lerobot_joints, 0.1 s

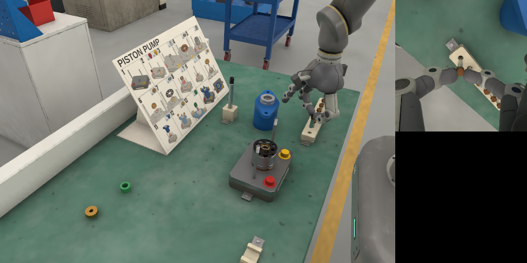R joints 84 31 20 123 -31 34 -5, 240 -404 85, 0 -1 -100, 64 -77 0, 7, tips 0 -17 158, 30 107 170, 0 13 161, -30 107 170. Torso joints 840. Base. Camera 270 418 609, 30 -73 -61, -93 -37 -1
{"j1.pos": 83.7, "j2.pos": 31.3, "j3.pos": 20.3, "j4.pos": 123.1, "j5.pos": -31.1, "j6.pos": 33.5, "j7.pos": -4.7, "grip.pos": 5, "thumb_x.pos": 0.0, "thumb_y.pos": -17.5, "thumb_z.pos": 158.3, "index_x.pos": 30.3, "index_y.pos": 107.1, "index_z.pos": 169.7, "middle_x.pos": 0.0, "middle_y.pos": 12.9, "middle_z.pos": 160.7, "ring_x.pos": -30.3, "ring_y.pos": 106.9, "ring_z.pos": 170.4, "t1.pos": 839.8, "forward.pos": 0.0, "left.pos": 0.0, "turn_left.pos": 0.0}

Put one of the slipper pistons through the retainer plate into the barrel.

{"j1.pos": 85.3, "j2.pos": 25.0, "j3.pos": 24.0, "j4.pos": 125.4, "j5.pos": -28.9, "j6.pos": 37.9, "j7.pos": -9.4, "grip.pos": 0, "thumb_x.pos": 0.0, "thumb_y.pos": -11.0, "thumb_z.pos": 155.1, "index_x.pos": 30.3, "index_y.pos": 99.0, "index_z.pos": 174.8, "middle_x.pos": 0.0, "middle_y.pos": 2.6, "middle_z.pos": 155.1, "ring_x.pos": -30.3, "ring_y.pos": 100.5, "ring_z.pos": 174.4, "t1.pos": 839.9, "forward.pos": 0.0, "left.pos": 0.0, "turn_left.pos": 0.0}
